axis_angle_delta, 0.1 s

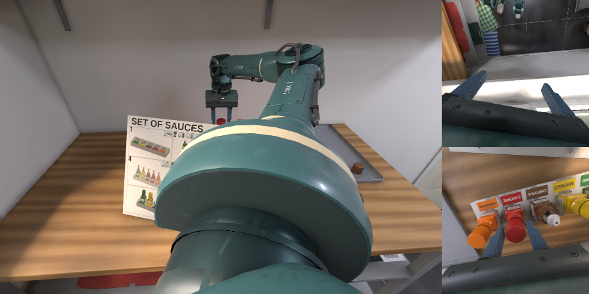R 215 -738 1018, 1 -1 -100, 95 30 1, 44. L 459 189 1254, 0 0 -100, 0 100 0, 110. Base. Head -76 36. Camera 51 -85 1398, 20 -78 -59, -97 -25 0

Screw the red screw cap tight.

right position: 0.0 0.0 0.0; rotation: 0.00 0.00 1.00 18.4; gripper: 2.7
left position: 0.0 0.0 0.0
